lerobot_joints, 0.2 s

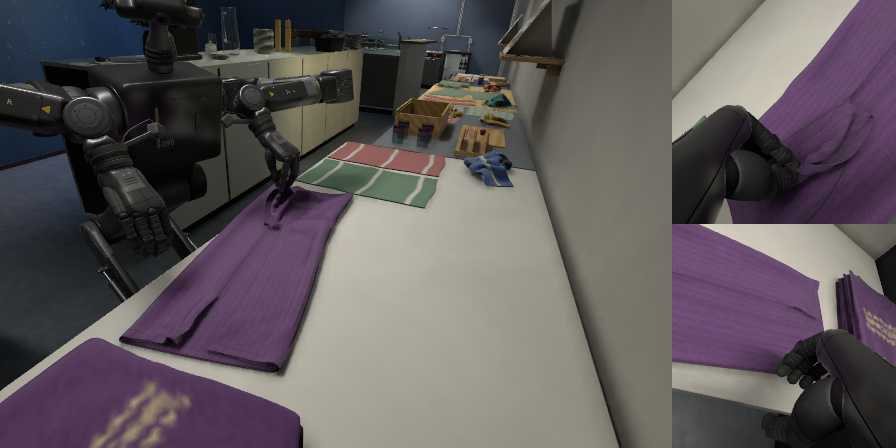R joints -16 112 28 134 74 -58 65, 424 -286 882, -7 0 -100, 100 0 -7, 41, tips 15 18 124, 21 75 125, 4 75 125, -12 76 121, -27 77 109. L joints 111 34 -94 140 62 -99 111, 391 89 873, 2 0 -100, -99 -13 -2, 0, tips 14 -41 125, 22 -52 126, 3 -51 125, -13 -47 122, -27 -49 109. Torso joints 172. Base. Camera 1032 -577 1249, -50 73 -47, 81 59 5
{"right_j1.pos": -16.4, "right_j2.pos": 112.3, "right_j3.pos": 28.3, "right_j4.pos": 133.8, "right_j5.pos": 74.0, "right_j6.pos": -58.5, "right_j7.pos": 64.7, "right_grip.pos": 43, "right_thumb_x.pos": 15.0, "right_thumb_y.pos": 18.4, "right_thumb_z.pos": 124.5, "right_index_x.pos": 21.0, "right_index_y.pos": 74.7, "right_index_z.pos": 125.1, "right_middle_x.pos": 3.8, "right_middle_y.pos": 75.0, "right_middle_z.pos": 125.1, "right_ring_x.pos": -12.1, "right_ring_y.pos": 75.8, "right_ring_z.pos": 121.4, "right_little_x.pos": -27.2, "right_little_y.pos": 77.2, "right_little_z.pos": 109.2, "left_j1.pos": 110.7, "left_j2.pos": 33.6, "left_j3.pos": -93.7, "left_j4.pos": 139.6, "left_j5.pos": 61.7, "left_j6.pos": -99.3, "left_j7.pos": 111.4, "left_grip.pos": 0, "left_thumb_x.pos": 14.4, "left_thumb_y.pos": -40.9, "left_thumb_z.pos": 124.8, "left_index_x.pos": 21.7, "left_index_y.pos": -51.5, "left_index_z.pos": 126.0, "left_middle_x.pos": 2.8, "left_middle_y.pos": -50.5, "left_middle_z.pos": 125.4, "left_ring_x.pos": -12.9, "left_ring_y.pos": -47.1, "left_ring_z.pos": 121.8, "left_little_x.pos": -27.1, "left_little_y.pos": -49.1, "left_little_z.pos": 109.5, "t1.pos": 171.6, "forward.pos": 0.0, "left.pos": 0.0, "turn_left.pos": 0.0}

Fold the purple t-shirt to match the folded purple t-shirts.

{"right_j1.pos": -16.4, "right_j2.pos": 112.3, "right_j3.pos": 28.3, "right_j4.pos": 133.8, "right_j5.pos": 74.0, "right_j6.pos": -58.5, "right_j7.pos": 64.7, "right_grip.pos": 43, "right_thumb_x.pos": 15.0, "right_thumb_y.pos": 18.5, "right_thumb_z.pos": 124.5, "right_index_x.pos": 21.1, "right_index_y.pos": 74.6, "right_index_z.pos": 125.1, "right_middle_x.pos": 3.8, "right_middle_y.pos": 74.8, "right_middle_z.pos": 125.0, "right_ring_x.pos": -12.8, "right_ring_y.pos": 75.3, "right_ring_z.pos": 122.1, "right_little_x.pos": -27.1, "right_little_y.pos": 77.3, "right_little_z.pos": 109.2, "left_j1.pos": 112.0, "left_j2.pos": 34.5, "left_j3.pos": -92.2, "left_j4.pos": 138.1, "left_j5.pos": 63.7, "left_j6.pos": -99.1, "left_j7.pos": 109.2, "left_grip.pos": 0, "left_thumb_x.pos": 19.7, "left_thumb_y.pos": -78.0, "left_thumb_z.pos": 104.8, "left_index_x.pos": 18.9, "left_index_y.pos": -28.2, "left_index_z.pos": 114.9, "left_middle_x.pos": 4.7, "left_middle_y.pos": -40.4, "left_middle_z.pos": 119.6, "left_ring_x.pos": -12.9, "left_ring_y.pos": -47.0, "left_ring_z.pos": 121.8, "left_little_x.pos": -27.0, "left_little_y.pos": -49.0, "left_little_z.pos": 109.5, "t1.pos": 171.6, "forward.pos": 0.0, "left.pos": 0.0, "turn_left.pos": 0.0}
